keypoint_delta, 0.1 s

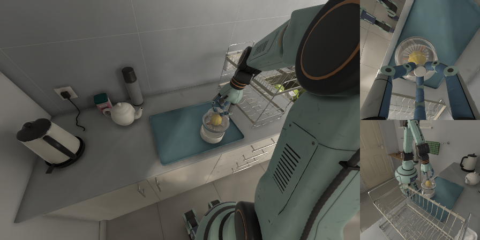R 192 467 441, -20 98 1, -29 -7 95, 22, tips 0 -19 146, 17 10 146, -16 9 146. Base. Camera 675, 0 77 63, 100 0 0

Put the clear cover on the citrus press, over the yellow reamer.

R497501500499499515507502487t500516492i482487488m515491491 B500500500
